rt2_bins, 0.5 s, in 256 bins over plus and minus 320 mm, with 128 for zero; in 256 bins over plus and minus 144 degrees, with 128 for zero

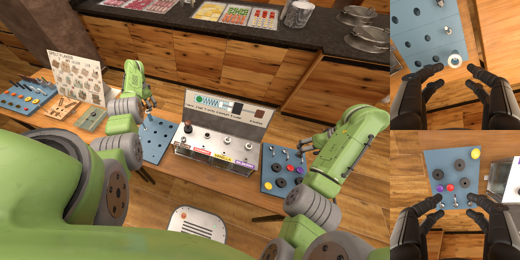R 494 -379 236, 0 0 -100, 4 100 0, 46, tips 18 -31 147, 18 31 146, -18 31 146, -18 -31 146. L 618 473 152, 0 0 -100, 38 92 0, 44, tips 18 30 147, 18 -30 147, -18 -30 147, -18 30 147. Base. Camera 102 21 834, 52 16 -84, 28 -96 0

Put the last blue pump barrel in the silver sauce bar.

0 128 128 128 128 128 128 161 128 128 128 128 128 128 128 128 128 128 128 128 128 128 115 128 128 128 167 128 128 128 128 128 128 128 128 128 128 128 128 128 128 128
